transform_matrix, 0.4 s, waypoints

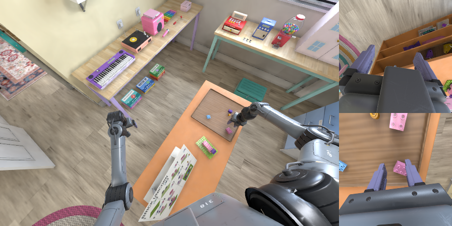R 283 -603 854, 0 1 -100, -77 -63 -1, 44. L 529 155 959, 0 0 -100, 0 -100 0, 94. Base. Camera 214 -23 1731, 37 -16 -92, -39 -92 0
right matrix: 0.635 -0.773 -0.001 0.283 -0.773 -0.634 0.009 -0.603 -0.008 -0.005 -1.000 0.854; gripper: 0.044
left matrix: 1.000 0.000 0.000 0.529 0.000 -1.000 0.001 0.155 0.000 -0.001 -1.000 0.959; gripper: 0.094
base: 0.000 0.000 0.000

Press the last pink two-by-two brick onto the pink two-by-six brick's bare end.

right matrix: 0.297 -0.955 0.001 0.321 -0.955 -0.297 -0.001 -0.682 0.002 -0.001 -1.000 0.839
left matrix: 1.000 0.000 0.000 0.529 0.000 -1.000 0.000 0.155 0.000 0.000 -1.000 0.959
